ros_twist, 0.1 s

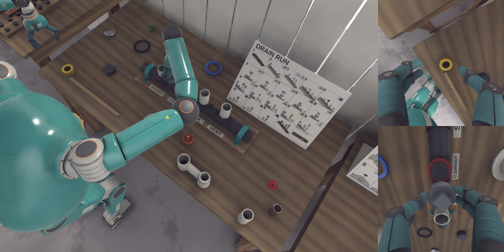R 596 -124 139, 0 1 -100, -100 -1 0, 46, tips 0 -31 145, 12 30 146, -12 33 147. L 363 437 163, 0 -1 -100, 87 -50 0, 71, tips 0 45 145, 12 -44 146, -12 -44 147. Base. Camera 54 -629 1101, 36 28 -89, 62 -78 1

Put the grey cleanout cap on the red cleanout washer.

right_twist: {linear: {x: 0.011, y: -0.092, z: -0.025}, angular: {x: 0.00, y: 0.00, z: 0.00}}
right_gripper: {position: 0.031}
right_thumb: {thumb_x: 0.000, thumb_y: 0.000, thumb_z: 0.000}
right_index: {index_x: 0.000, index_y: 0.000, index_z: 0.000}
right_middle: {middle_x: 0.000, middle_y: 0.000, middle_z: 0.000}
left_twist: {linear: {x: 0.000, y: 0.000, z: 0.000}, angular: {x: 0.00, y: 0.00, z: 0.00}}
left_gripper: {position: 0.072}
left_thumb: {thumb_x: 0.000, thumb_y: 0.000, thumb_z: 0.000}
left_index: {index_x: 0.000, index_y: 0.000, index_z: 0.000}
left_middle: {middle_x: 0.000, middle_y: 0.000, middle_z: 0.000}
cmd_vel: {linear: {x: 0.000, y: 0.000}, angular: {z: 0.00}}
